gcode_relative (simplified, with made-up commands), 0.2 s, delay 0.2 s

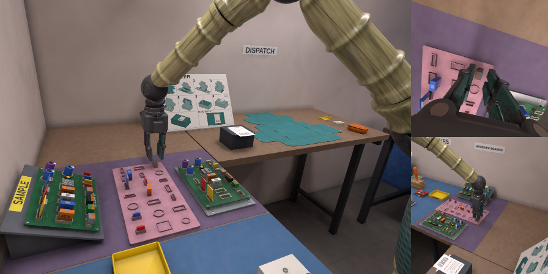R 800 -449 54, 1 0 -100, -91 -41 -1, 26. Base. Camera 650 370 448, -3 -93 -37, -100 1 6

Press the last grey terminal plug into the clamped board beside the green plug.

G91 G1 X0.1 Y0.0 Z-8.4
